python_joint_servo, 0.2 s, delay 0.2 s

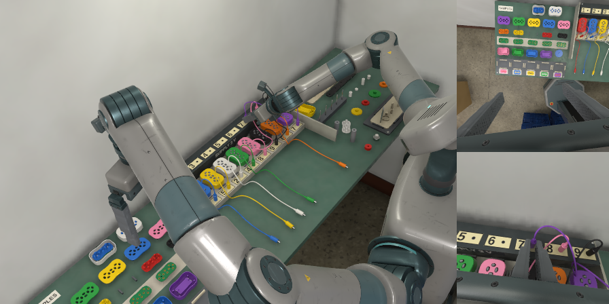R joints 97 58 -114 110 -141 60 -94, 728 -396 84, 70 -16 -70, -22 -98 1, 11. L joints 154 42 -127 78 -49 110 -151, 521 379 523, 0 0 -100, 0 -100 0, 128. Torso joints 617. Base. Camera 68 801 1264, 38 -60 -70, -88 -48 -7
right.servo_j([1.697, 1.008, -1.989, 1.920, -2.465, 1.039, -1.649])
right.gripper.move(0.011)
left.servo_j([2.687, 0.726, -2.218, 1.366, -0.858, 1.921, -2.644])
left.gripper.move(0.128)
torso.move(0.617)
base.move(0.000, 0.000, 0.000)

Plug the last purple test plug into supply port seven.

right.servo_j([1.691, 1.002, -1.992, 1.906, -2.451, 1.029, -1.658])
right.gripper.move(0.000)
left.servo_j([2.681, 0.721, -2.218, 1.358, -0.858, 1.921, -2.647])
